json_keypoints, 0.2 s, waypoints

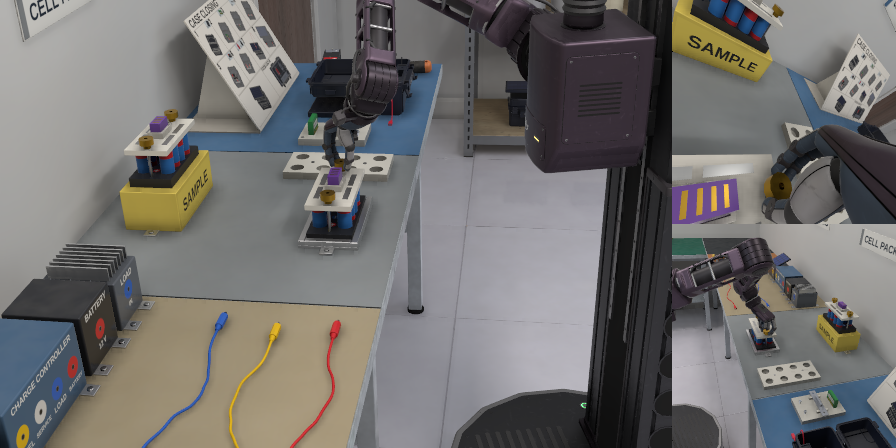R 430 -185 878, 1 0 -100, 53 -85 1, 22, tips 13 22 104, 20 55 106, 5 57 106, -8 34 51, -18 33 46. Base. Camera 519 1373 1562, -4 -89 -46, -100 7 -5
{"arm": {"points": [429.6, -184.5, 997.7, 419.1, -167.1, 877.6, 441.4, -202.5, 877.8], "thumb": [12.9, 21.7, 104.1], "index": [20.4, 54.9, 105.6], "middle": [5.3, 57.2, 105.6], "ring": [-8.3, 34.3, 50.9], "little": [-18.1, 33.2, 46.0]}, "base": [0.0, 0.0, 0.000]}

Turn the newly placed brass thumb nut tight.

{"arm": {"points": [430.1, -185.5, 997.9, 423.5, -174.4, 877.9, 437.7, -197.2, 878.0], "thumb": [13.9, 27.7, 103.1], "index": [19.4, 48.9, 104.5], "middle": [5.3, 54.2, 104.6], "ring": [-8.3, 34.4, 51.8], "little": [-18.0, 33.3, 46.9]}, "base": [0.0, 0.1, 0.000]}
